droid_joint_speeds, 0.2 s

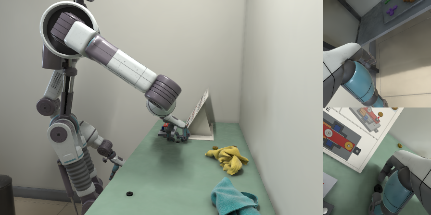R joints 65 26 -101 107 17 -91 113, 538 8 782, 2 -1 -100, 94 -35 2, 20, tips 24 30 133, 25 85 135, 8 54 93. L joints -25 13 -5 88 -19 -23 26, 216 303 445, -6 16 -99, -100 -1 6, 119, tips 22 14 152, 30 -130 154, 6 -130 154. Torso joints 564. Camera 182 -1447 1281, 17 97 -20, 98 -18 0

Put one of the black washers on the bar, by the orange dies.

[-0.03, -0.01, -0.01, -0.05, -0.03, 0.04, 0.01, 0.84, -0.001, -0.004, -0.005, 0.002, -0.008, -0.005, 0.000, 0.000, 0.000, 0.00, 0.00, 0.00, 0.00, 0.00, 0.00, 0.00, 0.00, 0.000, 0.000, 0.000, 0.000, 0.000, 0.000, 0.000, 0.000, 0.000, 0.000]
